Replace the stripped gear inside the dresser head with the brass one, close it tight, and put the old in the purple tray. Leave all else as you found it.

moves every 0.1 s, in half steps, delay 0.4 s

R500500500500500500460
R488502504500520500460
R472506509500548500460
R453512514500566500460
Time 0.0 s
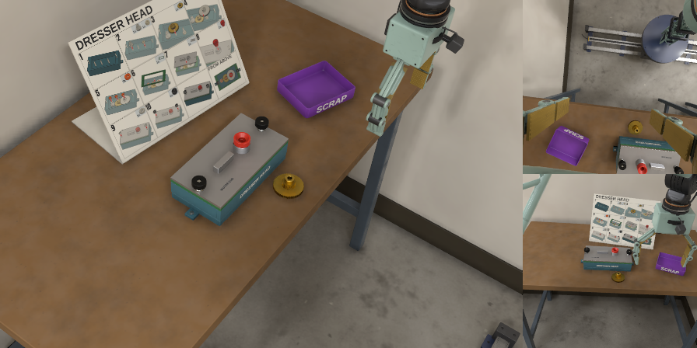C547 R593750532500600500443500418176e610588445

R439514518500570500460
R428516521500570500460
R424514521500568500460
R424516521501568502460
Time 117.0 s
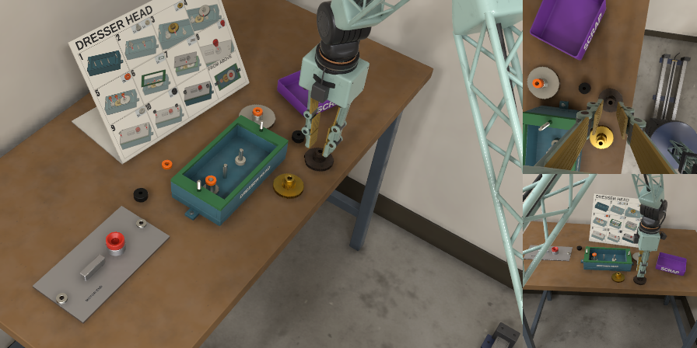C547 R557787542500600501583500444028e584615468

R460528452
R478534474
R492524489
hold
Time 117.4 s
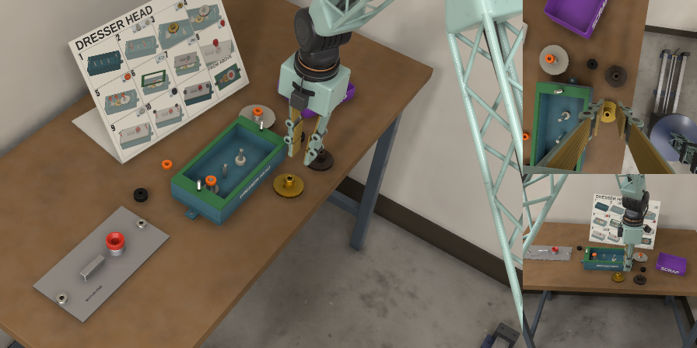C547 R544785527500600501583500444028e576609458

hold
hold
R501518502498500501511
R501532502
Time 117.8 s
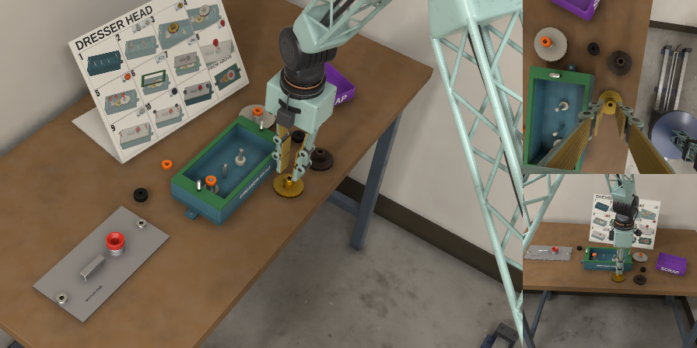C547 R541789524501600501583500444028e573611459

R501534502500500500500
R502524499
R500512500
hold
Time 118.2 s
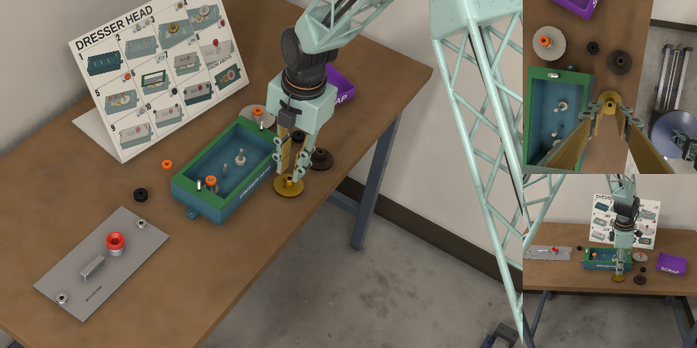C547 R541793524500600500583500444034e573614461

hold
R500500500500500500469
hold
hold
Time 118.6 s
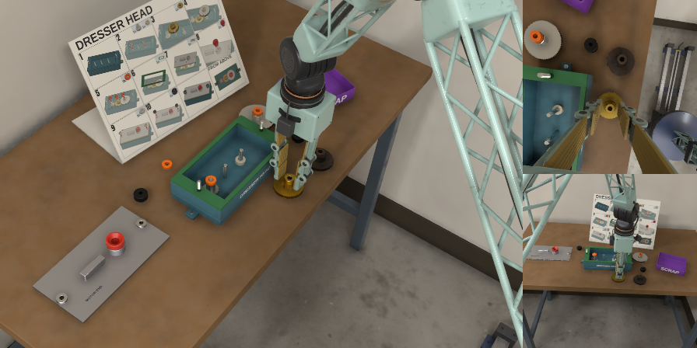C547 R541796524500600500583500444039e572616463

hold
hold
hold
hold
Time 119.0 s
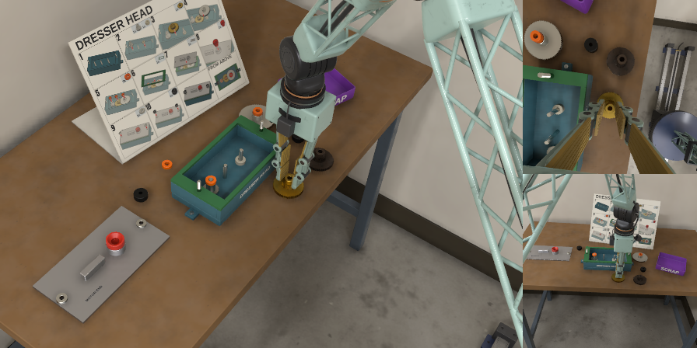C547 R541796524500600500583500444021e572616463

hold
R500494500
R500482500
R500454500
R497430500
R487420499
R470426500
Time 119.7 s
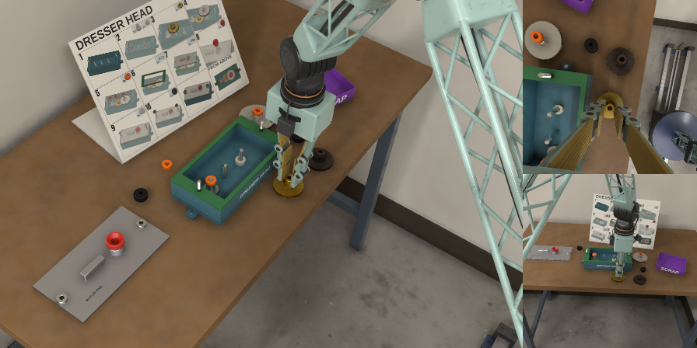C547 R541795524500600500583500444021e572615462

R441438501
R417450502
R401468501
R397484499
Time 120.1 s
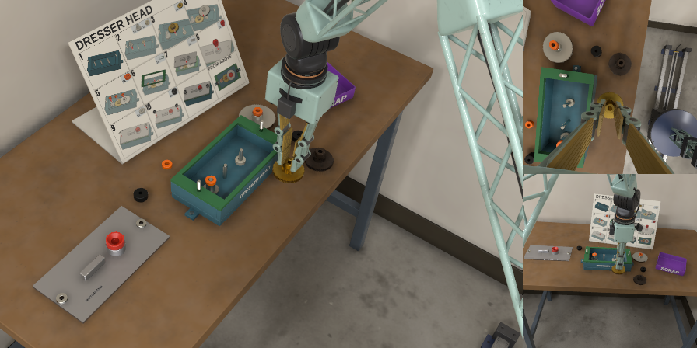C547 R538779524500600500583500444021e574606454

R404508501
R420524502
R446534500
R471536501
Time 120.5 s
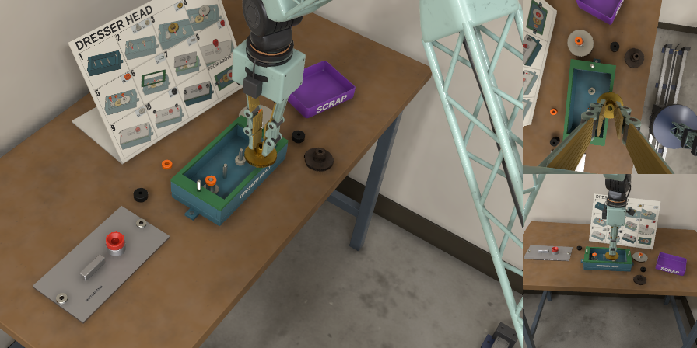C547 R518771524502600499583498444021e564608450

R490522500
R500508500
hold
hold
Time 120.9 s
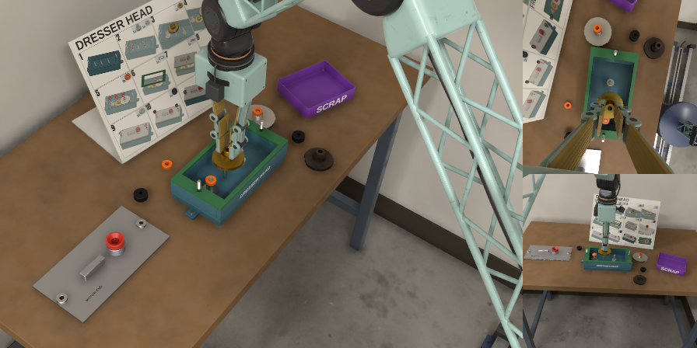C547 R505778524502600499583498444021e555616452

hold
R500502500
R500506500
R500510500
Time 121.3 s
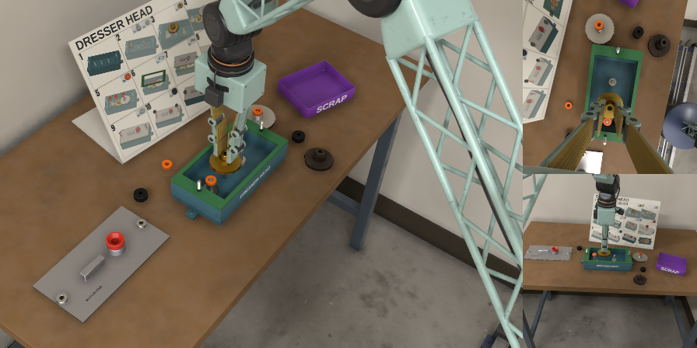C547 R505779524500600500583500444021e555616453

R500508500
R500508500
R500508500
R500510500
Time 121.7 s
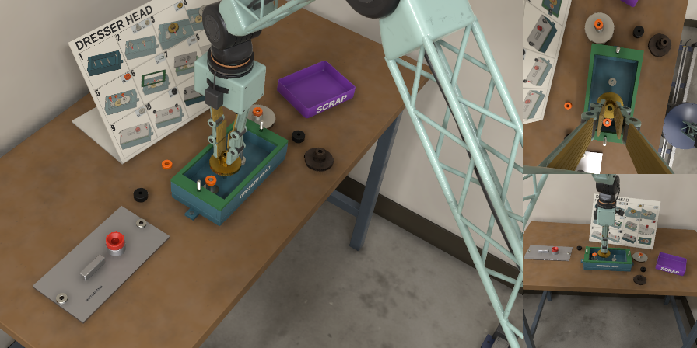C547 R505781524500600500583500444021e555617453

R500510500
R500510500
R500508500
R502508499
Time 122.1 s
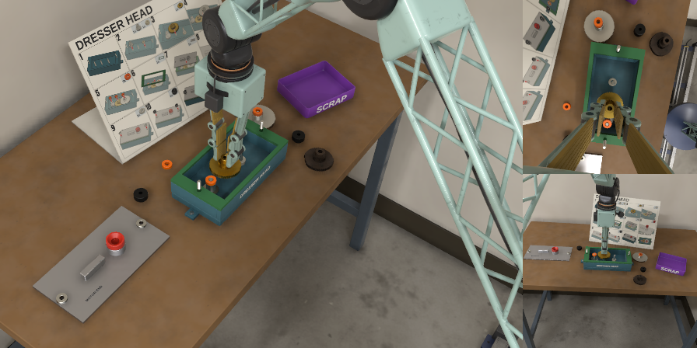C547 R505783524500600500583500444021e554618454

R502508499
R500508500
R500508500
R500508500
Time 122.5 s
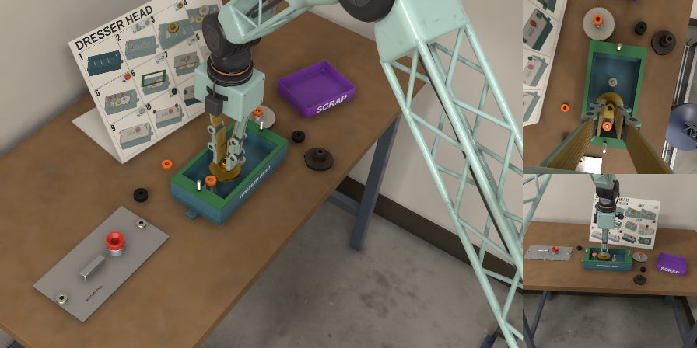C547 R505786524500600500583500444021e554619455

R500508500
R500508500
R500510500
R500510500
